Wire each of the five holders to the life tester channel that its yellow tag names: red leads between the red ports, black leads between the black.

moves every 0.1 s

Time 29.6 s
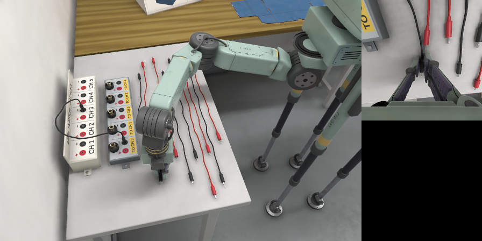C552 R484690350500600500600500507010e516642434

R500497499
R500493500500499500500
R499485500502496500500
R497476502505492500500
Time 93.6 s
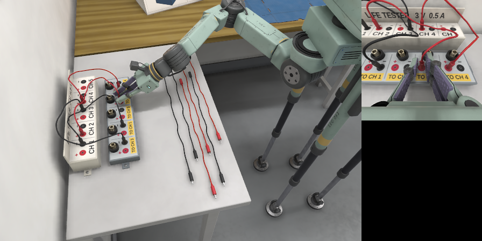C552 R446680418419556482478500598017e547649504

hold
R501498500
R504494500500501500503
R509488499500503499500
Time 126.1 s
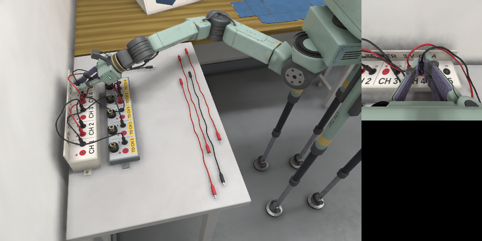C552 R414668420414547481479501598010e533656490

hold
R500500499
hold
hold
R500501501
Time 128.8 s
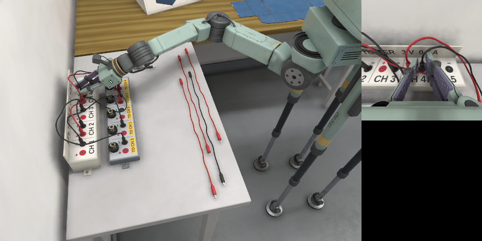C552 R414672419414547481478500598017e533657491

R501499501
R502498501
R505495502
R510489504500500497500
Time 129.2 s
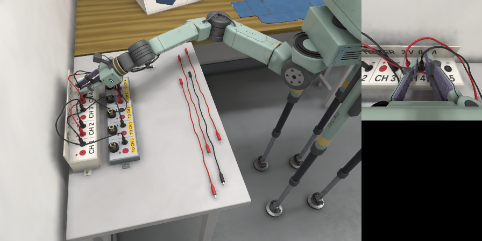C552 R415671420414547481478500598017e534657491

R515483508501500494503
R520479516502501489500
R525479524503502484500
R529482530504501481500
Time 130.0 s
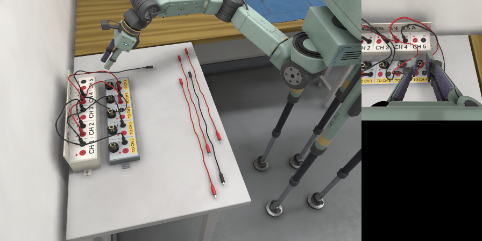C552 R438659442443582489482501598020e543638497

R537506542504502479500
R536513542504502478500
R534520539503501478500
R530528535503501478500
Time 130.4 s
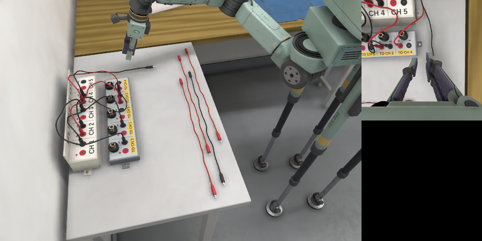C552 R453664459470595495484501599020e548635500

R526534531503502480500
R520536523503502482500
R515533517503501485500
R509525510502500490500
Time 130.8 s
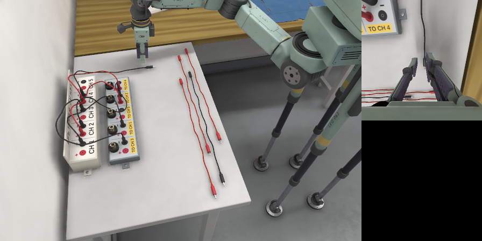C552 R461678469495600499486501599020e547638500

R505517506501501495500
R502509503
R500503501500500499500
R500500500
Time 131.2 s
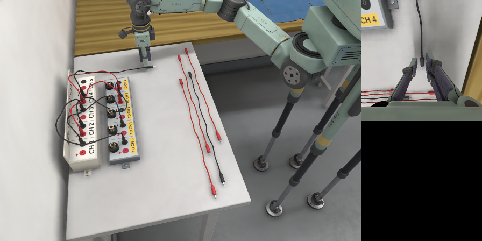C552 R463682471500600499487501599020e546640500

hold
R500500500
R500504501501499500500
R500509501501498500500
R500514501501498500500
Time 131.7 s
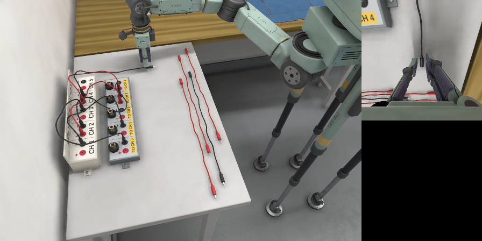C552 R463684471500600500485500599020e546641501

R500515500500498500500
R500512500
R500507500
R500503500
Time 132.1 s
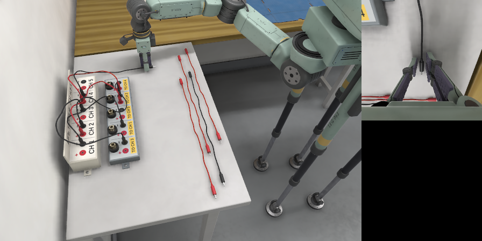C552 R463689471500600500483500599020e546643502

hold
R500500500500500500489
hold
hold
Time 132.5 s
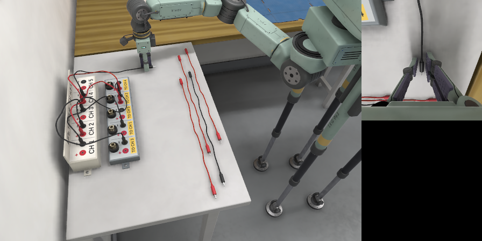C552 R463689471500600500484500599016e546643502

hold
R500500500500500500497
hold
hold
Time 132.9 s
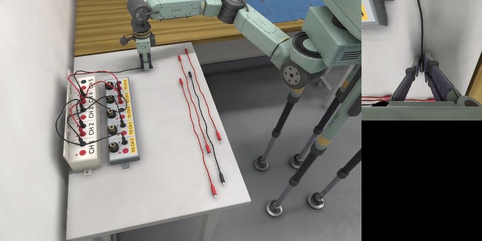C552 R463689471500600500484500599010e546643502

hold
R500497500
R500493500500500501500
R499484497499500505500
R497475494499500510500
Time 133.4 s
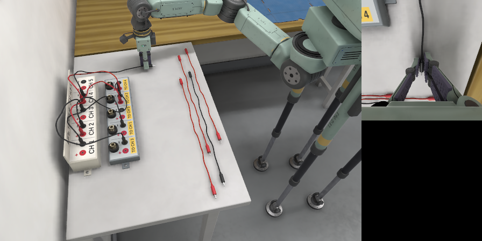C552 R463686471497600500484500599010e548642502

R495468489498499515500
R494467484497499518500
R492471479496499521500
R490477476495499523500
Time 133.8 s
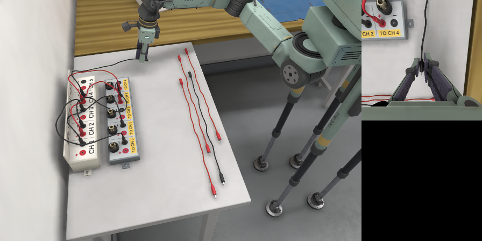C552 R460673464472596496483499598010e555639506

R487486474495498525500e516515515
R486494473495498524500
R484502474495499524500
R482507475495499524500
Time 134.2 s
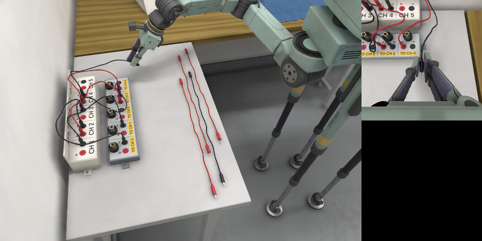C552 R454669453440579489481499598010e560646512

R480511479495498522500
R478513482495498519500
R476511486497499514500
R476509489498500509500
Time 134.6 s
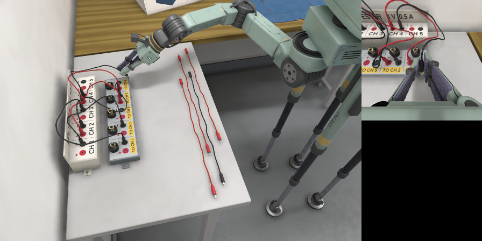C552 R445674445421559483479500598010e560658513

R477506493499500504500
R479504496
R485502497500500501500
R491501498
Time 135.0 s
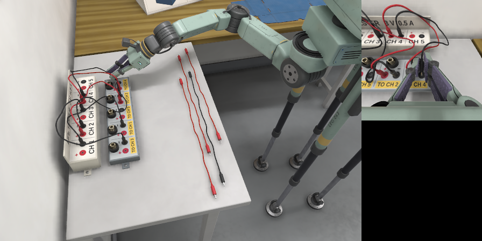C552 R436675442419556482479500598010e554660510

hold
R499500500
hold
hold
R501503500
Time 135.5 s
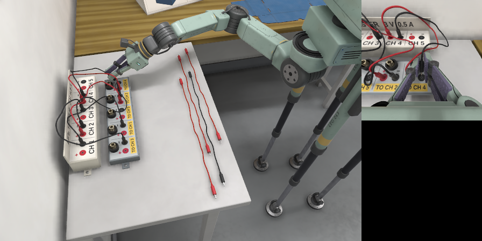C552 R435675442419556482479500598010e553661509

R502506500
R502507501
R502506501
R502505500
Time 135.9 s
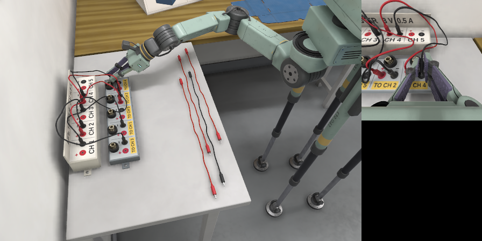C552 R436678443419556482479500598010e554662510

hold
R503502500
R505502501
R508501501
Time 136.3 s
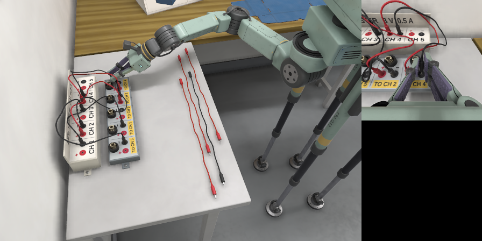C552 R437678443418555483479500598010e555663510

R509500501
R508500501500499498500
R507500500500499498495
R504502500
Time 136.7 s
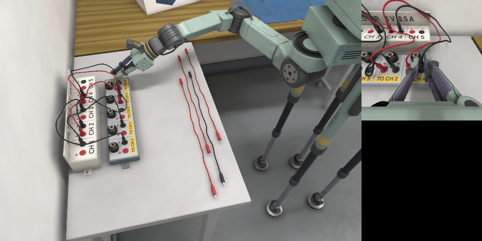C552 R440677443419556482478500598010e557662512

R501504499
hold
hold
hold
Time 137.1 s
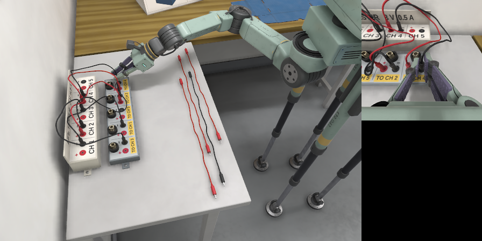C552 R440678443419556482478500598010e557662512

hold
hold
R500505499
R501509499
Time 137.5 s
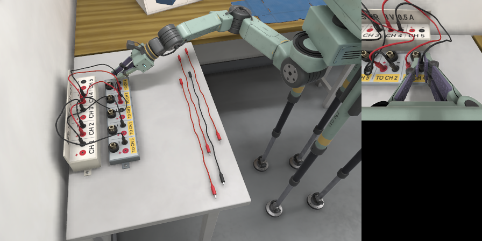C552 R440679443419556482478499598010e557663512

R501512499
R500513499
R500510499
hold
hold
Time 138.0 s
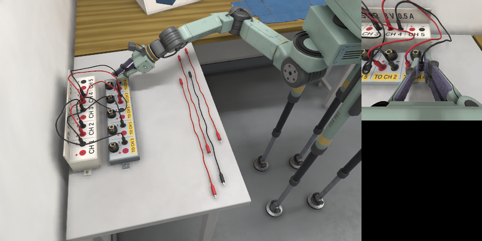C552 R440680443418554482478499598010e558665512

R500505499
R500501499499500497510
R500501499500500498507
hold
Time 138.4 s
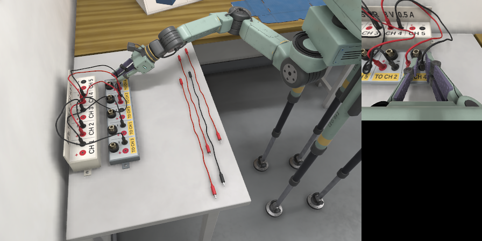C552 R441680443419556482478500598017e557664512

hold
R500498501
R502496501
R504493501500500500503
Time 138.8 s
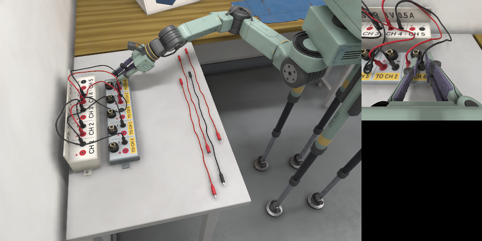C552 R441679443419556482478500598017e558663512

R508489502500498498500
R512485503500494496500
R516483503502490494500
R518483504503486492500
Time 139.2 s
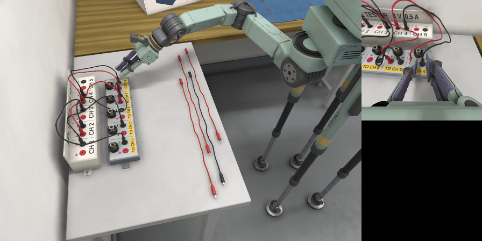C552 R447673445425562475468500595020e561659514

R520486503504482489500
R521488503505480488500
R524490502506479488500
R526492501507478489500
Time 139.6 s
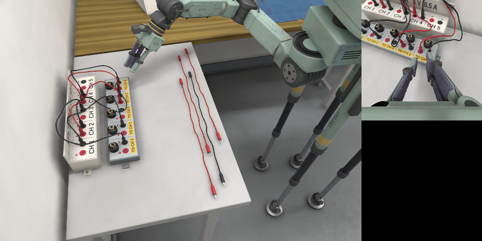C552 R456668446446575462442500582020e562653514

R528494502508478489500
R529496502509479490500
R532498501510478491500
R533500501511478491500
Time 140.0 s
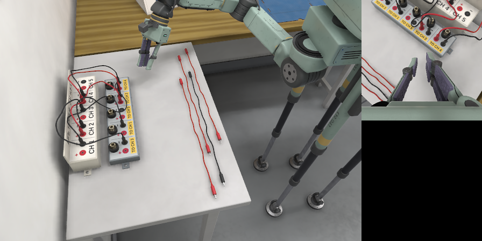C552 R469666446469586459420500559020e561649513

R533502502512478492500
R532504502512479493500
R531507501512479494500
R529509501513479494500
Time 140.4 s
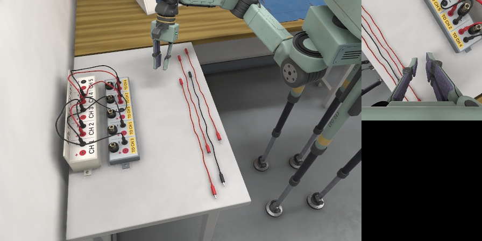C552 R483668447489594468405499532020e560645512

R529512500514479495500
R527514500514480497500
R524517500513479498500e505483498
R521518500513480499500e506481498
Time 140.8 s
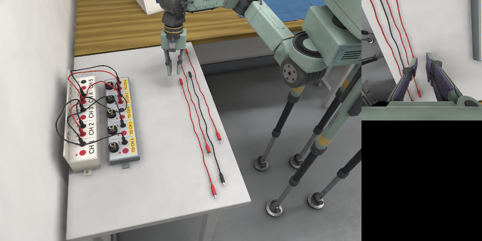C552 R494674447500599486400500501020e561640511

R518520500512482500500e503491499
R515520500510484500500e500499500
R509516500507489500500
R505511500504493501500
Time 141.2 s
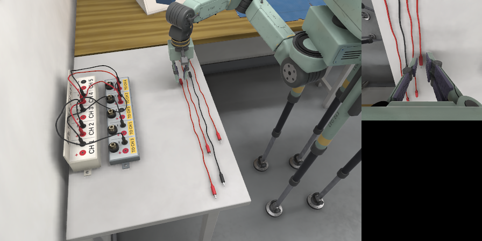C552 R499681447500600500402500481020e561638510

R502505500
R501502500
hold
R500500500
R500500500
R500504500500500499500
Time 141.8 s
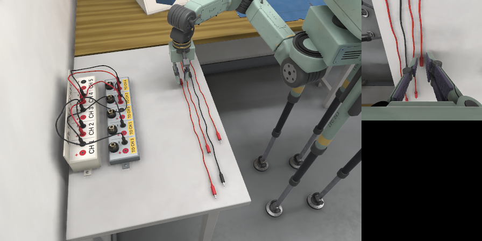C552 R500682447500600500402500480020e562638511

R500509500
R500514501
R500515501
R500511500
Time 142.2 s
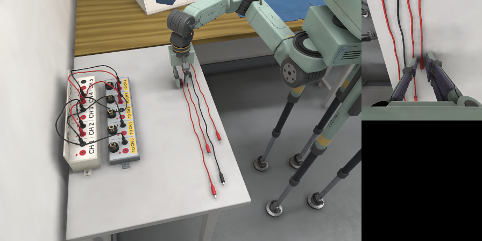C552 R500687447501600500402501480020e561641511

R500507500
R500504500
hold
R500501500500499500489
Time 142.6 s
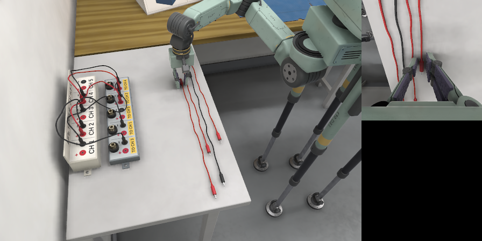C552 R500689447501600500402501480020e561641512

hold
hold
hold
R500500499500500500497
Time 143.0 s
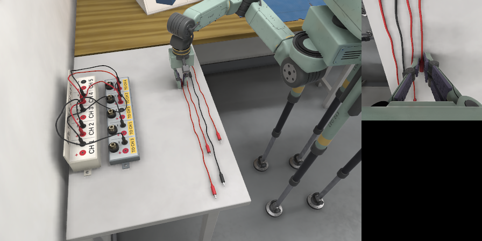C552 R500690447501600500402501479010e561642512

hold
hold
hold
R500497500
R500493500499501500500
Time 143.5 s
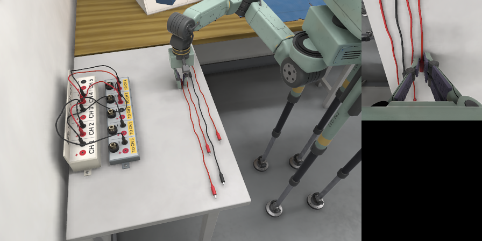C552 R500689447501600500402501479010e561641511

R499483498497505500500
R498473495495508499500
R496463488492513499500
R493458480489517499500
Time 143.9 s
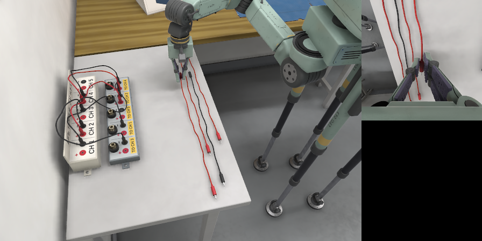C552 R498676444501600491400500494010e561638511

R490457471486519500500
R486460462485521501500
R484468455486520502500
R482474451487519503500
